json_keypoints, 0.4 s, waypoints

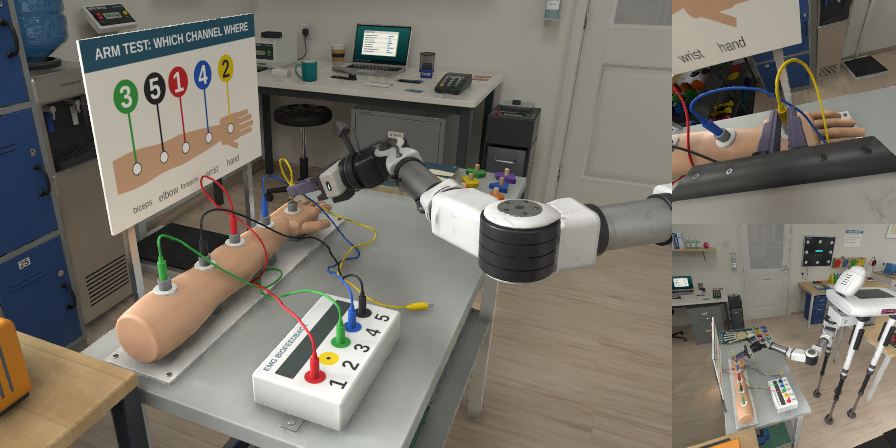R 978 52 119, 91 11 -40, 13 -99 1, 11. Base. Camera 349 920 540, 48 -77 -42, -85 -53 0
{"arm": {"points": [868.9, 38.6, 166.1, 976.3, 67.3, 118.3, 980.2, 36.9, 118.7]}, "base": [0.0, 0.0, 0.000]}

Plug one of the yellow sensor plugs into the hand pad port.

{"arm": {"points": [869.0, 39.1, 134.5, 976.6, 62.6, 85.8, 979.2, 42.8, 86.1]}, "base": [0.1, 0.0, 0.000]}
